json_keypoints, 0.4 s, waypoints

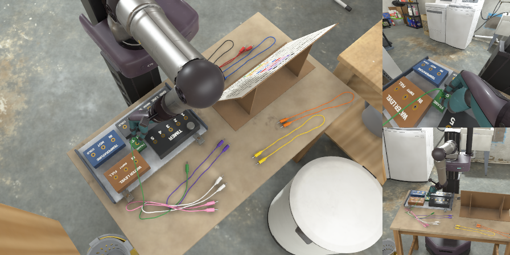R 194 -175 50, 22 -48 -85, -96 -27 -10, 0, tips 14 35 125, 16 56 127, 6 44 65, -10 42 58, -21 41 53. Base. Camera 677 -249 1149, -33 21 -92, 63 77 -5
{"arm": {"points": [167.0, -116.7, 151.6, 203.5, -172.0, 51.0, 184.0, -177.5, 49.0], "thumb": [14.5, 34.8, 124.9], "index": [16.2, 55.7, 126.7], "middle": [6.3, 44.5, 64.6], "ring": [-10.0, 42.4, 57.5], "little": [-21.4, 41.0, 52.5]}, "base": [0.0, 0.0, 0.000]}

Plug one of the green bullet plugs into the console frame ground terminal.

{"arm": {"points": [168.0, -116.7, 149.3, 204.3, -171.7, 48.5, 185.2, -177.2, 46.6], "thumb": [15.5, 52.2, 118.9], "index": [18.2, 39.6, 121.7], "middle": [6.3, 45.0, 63.1], "ring": [-10.0, 43.4, 56.3], "little": [-21.4, 41.9, 51.6]}, "base": [-0.2, -0.1, 0.000]}
